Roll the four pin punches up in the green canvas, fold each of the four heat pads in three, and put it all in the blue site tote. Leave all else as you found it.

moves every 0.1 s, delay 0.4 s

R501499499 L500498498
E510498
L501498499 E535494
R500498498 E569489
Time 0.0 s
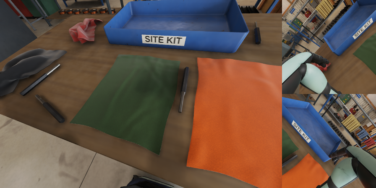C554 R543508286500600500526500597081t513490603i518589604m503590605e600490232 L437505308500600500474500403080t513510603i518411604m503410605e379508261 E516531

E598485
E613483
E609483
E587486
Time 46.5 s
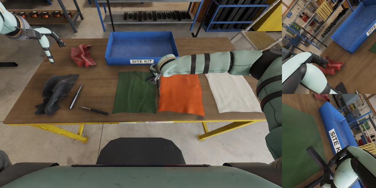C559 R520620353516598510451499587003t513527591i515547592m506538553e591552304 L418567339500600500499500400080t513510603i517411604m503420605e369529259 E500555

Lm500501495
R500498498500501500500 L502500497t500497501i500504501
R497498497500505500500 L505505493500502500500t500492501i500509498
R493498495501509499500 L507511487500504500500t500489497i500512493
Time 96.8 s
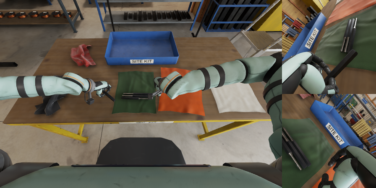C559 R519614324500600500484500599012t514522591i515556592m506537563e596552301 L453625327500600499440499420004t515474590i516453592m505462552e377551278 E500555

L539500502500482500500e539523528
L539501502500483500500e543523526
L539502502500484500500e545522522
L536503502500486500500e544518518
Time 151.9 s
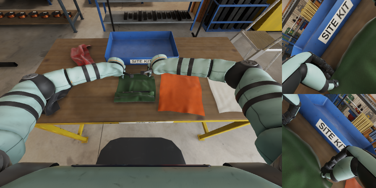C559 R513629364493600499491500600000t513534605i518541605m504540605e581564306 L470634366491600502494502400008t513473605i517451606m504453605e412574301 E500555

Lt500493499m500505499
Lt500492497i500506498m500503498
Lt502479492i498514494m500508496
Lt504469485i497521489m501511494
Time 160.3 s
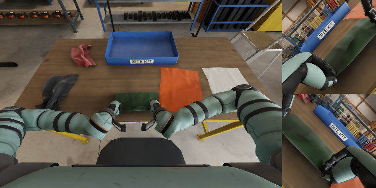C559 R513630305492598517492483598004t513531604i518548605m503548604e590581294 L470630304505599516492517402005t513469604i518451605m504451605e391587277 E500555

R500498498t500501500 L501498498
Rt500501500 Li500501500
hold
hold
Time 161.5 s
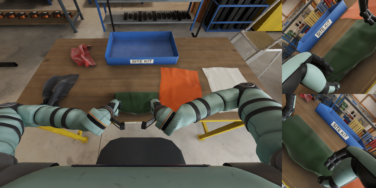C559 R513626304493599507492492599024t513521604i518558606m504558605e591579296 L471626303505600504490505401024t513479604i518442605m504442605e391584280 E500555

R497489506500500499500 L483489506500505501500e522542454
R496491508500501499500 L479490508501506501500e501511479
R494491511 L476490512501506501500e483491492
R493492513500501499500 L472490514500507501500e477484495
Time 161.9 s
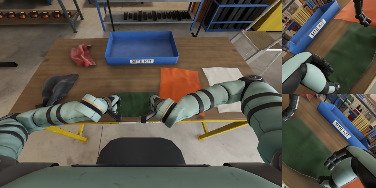C559 R513621304493600499491500600024t513521604i518558606m504558605e590573298 L470620303506599491482492402024t513479604i518443605m504442605e393596269 E500555

R492493514501502499500 L468490515500508501500e476482492
R492494515501502499500 L466491515500508500500e478483490
R493494514 L468491515501507500500e482486491
R494496513500501499500 L472493514501506500500e487489493
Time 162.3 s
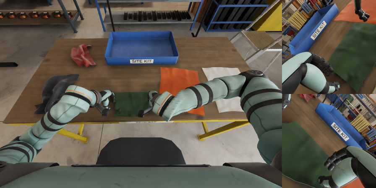C559 R511617308494600499492500600024t513521604i518558606m504558605e588570301 L461615307504599490473492404024t513479604i518443605m504442605e394604258 E500555

R496498510500502499500 L478495511500505500500e492493495
R497498507 L484496508500503500500
R499498503 L492498504500502501500
hold
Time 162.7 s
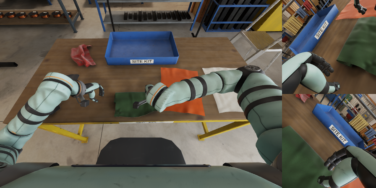C559 R508614315495600500494500600024t513521604i518558606m504558605e585567304 L447612314503599490461492408024t513479604i518443605m504442605e385596254 E500555

hold
hold
hold
hold
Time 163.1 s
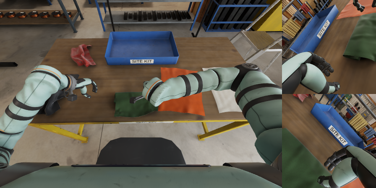C559 R506614318497600499496500600024t513521604i518558606m504558605e583567305 L439610318503599489456492411024t513479604i518443605m504442605e383594252 E500555

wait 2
R497499501t500495500i500505500m500506500
R493500504500501499500t500489500i500511500m500511500
R490502506t500484500i500516500m500515500
R489503506501501499500t500481500i500518500m500517500 L501499499
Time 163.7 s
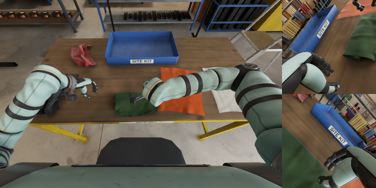C559 R506614318496600500496500600024t513521604i518558606m504558605e583567305 L439610318502599489456491411024t513479604i518443605m504442605e382594252 E500555

R489504506501501499500t500483500i500516500m500517500
R489505506500501499500t500488500
R491505505
R492506504
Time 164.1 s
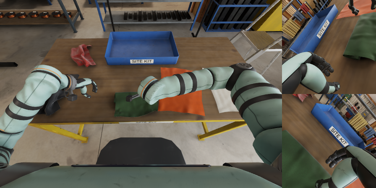C559 R502615321498600500497500600048t513510605i518570606m504569606e579567306 L439611318502599489456491411024t513479604i518443605m504442605e382594252 E500555

R493507504501500499500
R495507504 L501498499
R496508503
R496510502
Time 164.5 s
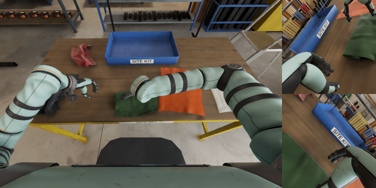C559 R498618324499600500499500600076t513495605i518583606m503584606e573569307 L440611318502599489456491411024t513479604i518443605m504442605e383594252 E500555

R497510501
R498508501
R500506501
R501504500
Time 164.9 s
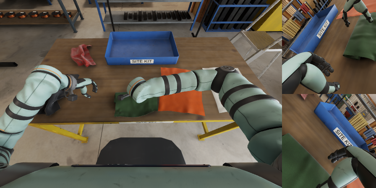C559 R495622326501600500499500600076t513495605i518583606m503584606e570571306 L440611318502599489456491411024t513479604i518443605m504442605e383594252 E500555

R501502499
hold
hold
hold
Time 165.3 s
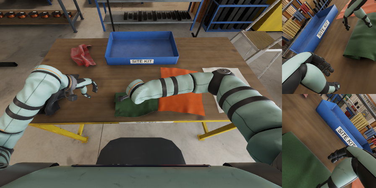C559 R494626326500600500499500600076t513495605i518583606m503584606e569574306 L440610318502599489456491411024t513479604i518443605m504442605e383594252 E500555

R501499499
R501501499
R501503499
R501504499
R501504499
R500504498
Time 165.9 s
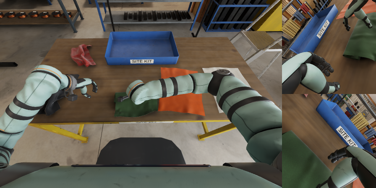C559 R494627326500600500499500600076t513495605i518583606m503584606e569574305 L440611318502599489456491411024t513479604i518443605m504442605e383594252 E500555

R500504498
R501503499
R501504499
R501504499
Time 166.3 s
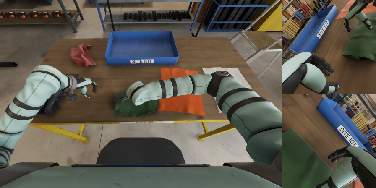C559 R494629326500600500499500600076t513495605i518583606m503584606e568575305 L440611318502599489456491411024t513479604i518443605m504442605e383594252 E500555

R501503499
R501503499
hold
hold
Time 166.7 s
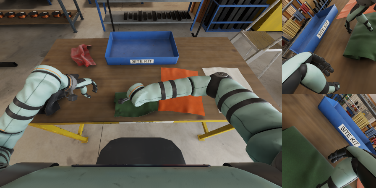C559 R494632326500600500499500600076t513495605i518583606m503584606e568577304 L440611318502599489456491411024t513479604i518443605m504442605e383594252 E500555

hold
R501499499
hold
hold
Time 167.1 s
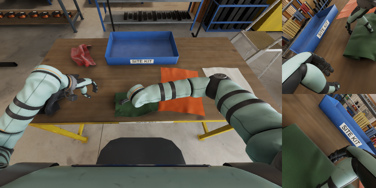C559 R494633326500600500499500600076t513495605i518583606m503584606e568578304 L440611318502599489456491411024t513479604i518443605m504442605e383594252 E500555

R501499499
hold
R501499499
hold
R501499499
hold
R501499499
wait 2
Rt500504500i500496500m500496500
hold
Rt500504500m500496500
Rt500503500i500497500m500496500
R501499499t500504500m500496500
Ri500497500m500496500
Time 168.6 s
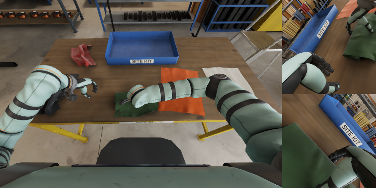C559 R494634326500600500499500600075t513495605i518582606m503583606e568578304 L440611318502599489456491411024t513479604i518443605m504442605e383594252 E500555

R501499499t500503500i500497500m500495500
Rt500503500
R501500499t500503500i500497500m500495500
Rt500503500i500497500m500495500
R500499498t500504500i500497500
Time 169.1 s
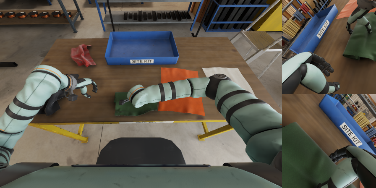C559 R494634326500600500499500600064t513501605i518578606m504578606e568578304 L440611318502599489456491411024t513479604i518443605m504442605e383594252 E500555

Ri500496500m500495500
R501499499t500504500
Ri500496500m500495500
Rt500504500i500496500
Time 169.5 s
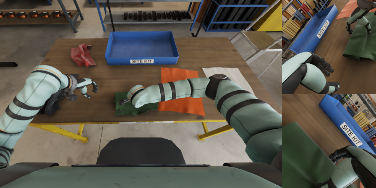C559 R494634326500600500499500600060t513503605i518576606m504575606e568578304 L440610318502599489456491411024t513479604i518443605m504442605e383594252 E500555

Ri500496500
R501500499t500505500i500496500m500495500
hold
Rt500501500i500496500
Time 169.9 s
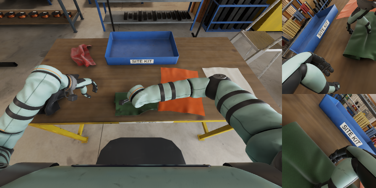C559 R494634326500600500499500600058t513504605i518574606m503574606e568578304 L440611318502599489456491411024t513479604i518443605m504442605e383594252 E500555

R501499498
Ri500495500m500495500
Rt500501500m500495500
R501500499
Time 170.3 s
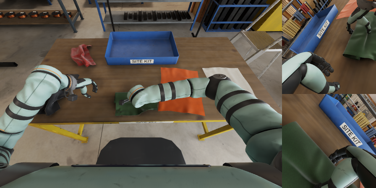C559 R494634327500600501499499600057t513504604i518573605m503573606e568578304 L440611318502599489456491411024t513479604i518443605m504442605e383594252 E500555

Ri500495500m500494499
R501499498
hold
Rm500495500
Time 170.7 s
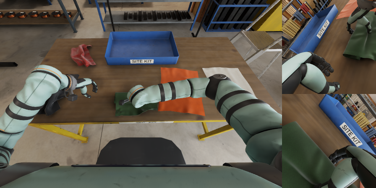C559 R494634326500600501499499600057t513502604i518572605m503572606e568578303 L440611318502599489456491411024t513479604i518443605m504442605e383594252 E500555

R500500499t500502500i500495500m500495500
hold
R501500498m500495500
hold
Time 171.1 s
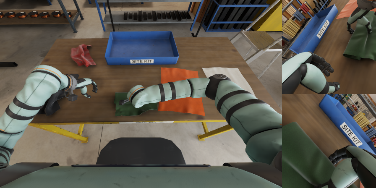C559 R494634326500600501499499600057t513501604i518571605m503570605e568578303 L440611318502599489456491411024t513479604i518443605m504442605e383594252 E500555

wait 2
Rm500495500
R501499498
Rt500507501i500497500m500498500
R501500498t500517500i500491499m500495499
Rt501527498i500485498m500492498
Rt501529497i500483497m500490498
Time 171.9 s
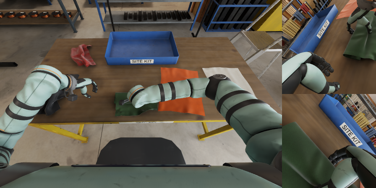C559 R494634327500600501499499600057t513500604i518570606m503569605e568578303 L440611318502599489456491411024t513479604i518443605m504442605e383594252 E500555

hold
R501500500t502527496i500483497m500490498
hold
hold
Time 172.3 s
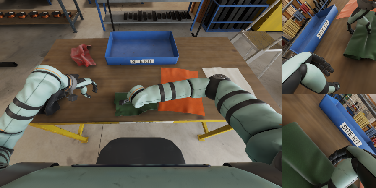C559 R494634326500600501499499600055t513502604i518570605m503569605e568578304 L440610318502599489456491411024t513479604i518443605m504442605e383594252 E500555

Rt501528496m500489498
hold
hold
hold
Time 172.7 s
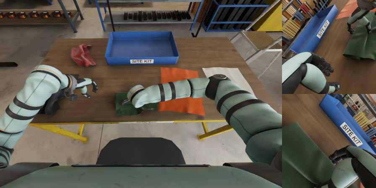C559 R494634326500600500499500600051t513505604i518568605m503568605e568578304 L440610318502599489456491411024t513479604i518443605m504442605e383594252 E500555

hold
hold
hold
hold
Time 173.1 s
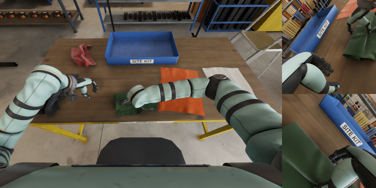C559 R494634326500600500499500600051t513505604i518568605m503568605e568578304 L440610318502599489456491411024t513479604i518443605m504442605e383594252 E500555

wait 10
Rt502528496
hold
hold
hold
R501498500
R501495500
R501493500
R501490501i499483497
R500489501
R500488501
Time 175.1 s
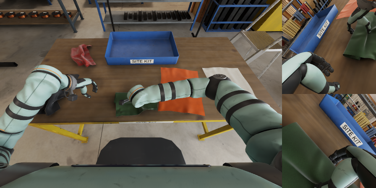C559 R494634326500600500499500600050t513505604i518567605m503567605e568578304 L440611318502599489456491411024t513479604i518443605m504442605e383594252 E500555

R500486502
R501487502
R501489502m501490498
R501492501
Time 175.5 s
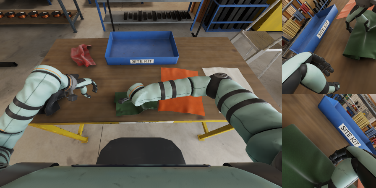C559 R494631327501600500499500600050t513505604i517567605m503567605e568577304 L440610318502599489456491411024t513479604i518443605m504442605e382594252 E500555

Rt502528495i500482497m501491498
R501500499t501515496i500488498m500490499
Ri500491498m500491499
Rt498490504i501505503m500501502
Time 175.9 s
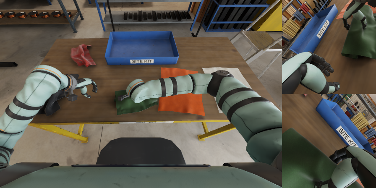C559 R494627328500600500499500600029t513519604i517559604m503560604e569575305 L440610318502599489456491411024t513479604i518443605m504442605e383594252 E500555

Rt498491505i501504503m500500502
Rt498493504m500499502
Rt499500502i500498501m500497501
Rt500504500i500496500m500496500
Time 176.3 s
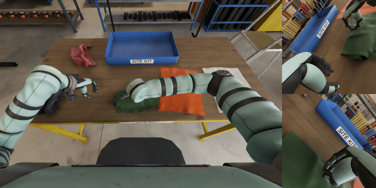C559 R494627329500600500499500600000t515537600i517546602m504550603e569575305 L440611318502599489456491411024t513479604i518443605m504442605e383594252 E500555

Rt500505500i500496500m500495500
Rt500505500i500495500
Rt500504500i500495500m500495500
R501498499t500504500i500495500m500495500 L502498499
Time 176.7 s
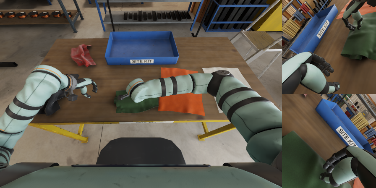C559 R494627329500600500499500600009t513529604i518550605m504550605e568575305 L440610318502599489456491411024t513479604i518443605m504442605e383594252 E500555

R502494499500500501500t500505498i500496498m500498499 L507499500500496499500
R504489498t501515495i499490496m500496498 L513499501500492498500
R506486498500500502500t503523489i498485492m500493496 L521500503501489496500
R508485498500500504500t502516494i499490496m500495498 L526501504501487495500
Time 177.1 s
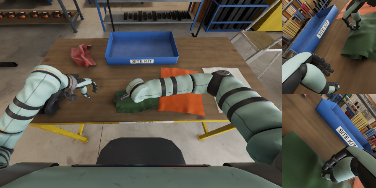C559 R494627329500600500499500600000t513534604i518544606m504545605e569575305 L440610318502599489456491411024t513479604i518443605m504442605e383594252 E500555

R510487498500500505500t502505498i499495498m500499499 L529502504501488495500e521515513
R510490498500500505500t501499500i499499500m500501501 L530502505501488495500e524517513
R511493498499500505500 L531503505501489495500e526517512
R513494498499500506500 L531505505501490495500
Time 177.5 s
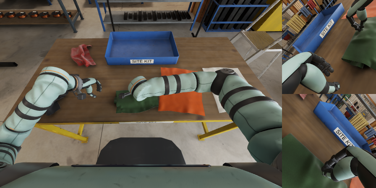C559 R495623328498600500499500600000t512539603i518542605m503542604e571573305 L447611320508599490468494405024t513479604i518443605m504442605e385596255 E500555

R515495498500500508500m500499500 L532505506502490495500
R515496498500500508500i500498499 L533506506502491495500
R514497498500500508500 L530506505502493495500
R513498498500500507500 L525505505502494496500
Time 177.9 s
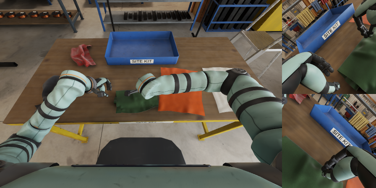C559 R499619328489599500499500600000t512536604i518543606m503543605e578572304 L460613322517598494485496401024t513479604i518443605m504442605e395603261 E500555

R510499498500500506500 L519504504501496497500
R507498499500500504500 L513503502501498498500
L507501500501499499500
R500499499
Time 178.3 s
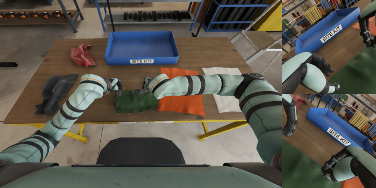C559 R505618327477597500499500600000t512536604i518543605m503542605e589572300 L473616325525597498498499400024t513479604i518443605m504442605e407609264 E500555

hold
hold
hold
hold
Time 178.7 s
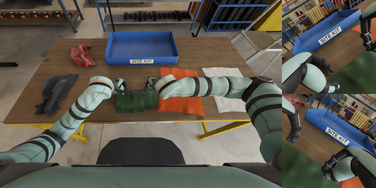C559 R507618327473596500499500600000t512536604i518543605m503542605e594573297 L478618327527596500501500400024t513479604i518443605m504442605e413611265 E500555

L499499499
hold
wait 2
Lt500501500i500498500m500501500
Lt500507501i499491502m500507497
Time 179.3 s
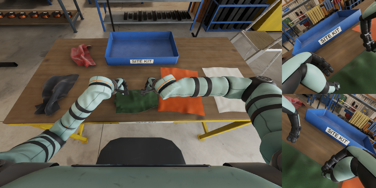C559 R507618327473596500499500600000t512536604i518543605m503542605e594573297 L478618327527596500501500400024t513479604i518443605m504442605e413611265 E500555

Lt500518502i498480502m500516482
Lt500526500i496473499m501521466
Lt500525498i496478497m502514464
Li497487497m501505475
Ri499497499 Lm500501491
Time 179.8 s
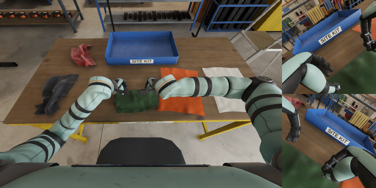C559 R507618327473596500499500600000t512536604i518543605m503542605e594573297 L478618327527596500501500400028t512482605i517437606m504446603e413611265 E500555

Lm500500496
Lm500500498
hold
Ri500499500
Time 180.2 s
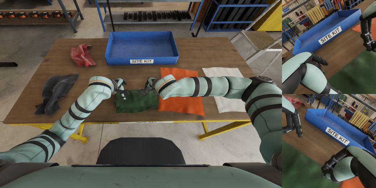C559 R507618327473596500499500600000t512536604i518543605m503542605e594573297 L478618327527596500501500400057t512508604i513412604m505463565e413611265 E500555

Rt500494502i500509503m501497497
Rt500479503i501524503m502490482
Rt498468502i499538500m502491467
Rt500462499i496533498m501497464
Rt502471497i495524496
Rt502481496i496513496m500503490
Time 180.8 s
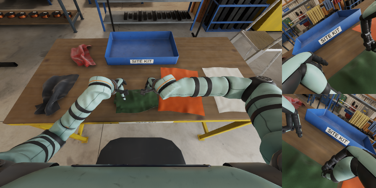C559 R507618327473596500499500600000t512534605i518547607m504541604e594573297 L478618327527596500501500400059t512510603i513413604m505463563e413611265 E500555

Rt501491498m500501497
Ri499503499m500501497
hold
Rt500508500i499495500 Lt501492501i500505501
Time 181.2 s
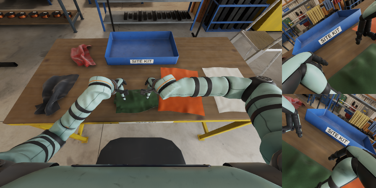C559 R507618327473596500499500600051t512496605i515585605m505535566e594573297 L478618327527596500501500400059t512510603i513413604m505463563e413611265 E500555

Rt500512496i499488494 Lt501489497i500510496
Rt500515490 Lt500486491i500512491
Rt500513487i500489487 Lt500488487i500509489
Rt500508495i500496498 Lt500491490i500507490
